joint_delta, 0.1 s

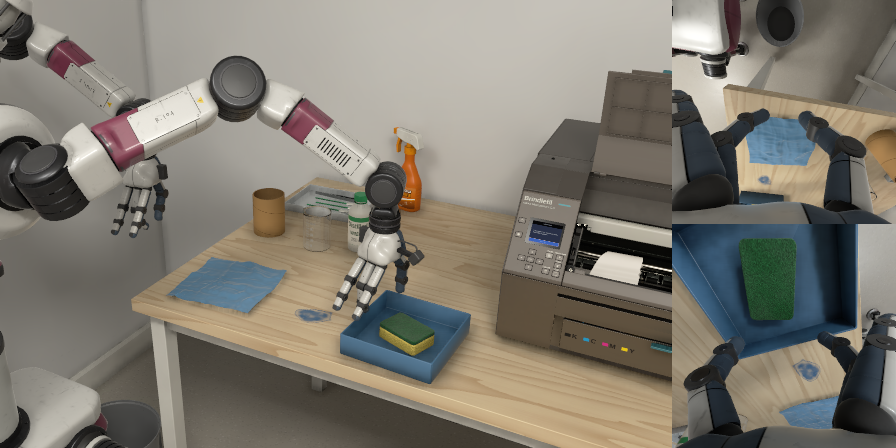R joints 131 28 -50 72 -140 54 -57, 470 -681 89, 0 -1 -100, -96 29 0, 87, tips 0 -57 145, 23 99 132, 0 47 147, -23 102 129. L joints 136 -10 56 93 129 52 86, 470 -114 133, 1 -4 -100, 99 11 0, 33, tips 0 26 145, 23 -100 131, 0 -25 147, -23 -100 131. Torso joints 147. Camera -678 -1152 807, 81 41 -42, 45 -89 2

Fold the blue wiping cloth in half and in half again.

R521456513574507467472483t500508499i500503497m500488500r500501500 L484493500486495485500501t500501500i500497497m500500501r500497497
